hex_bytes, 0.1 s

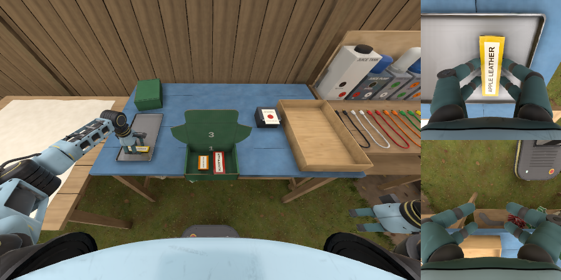R 479 506 46, 0 100 0, -100 0 0, 44, tips 19 -30 114, 19 30 115, -19 31 115, -19 -31 114. L -384 626 393, 0 100 0, -1 0 -100, 31, tips 19 24 131, 19 -23 131, -19 -24 131, -19 23 131. Base. Head 0 54. Camera 1447, 0 81 58, 100 0 0

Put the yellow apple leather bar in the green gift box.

8008008008008008009A88008008008008008008008008008008008008018007B1800800800DD2800800800800800800800800800800800800800800800800800
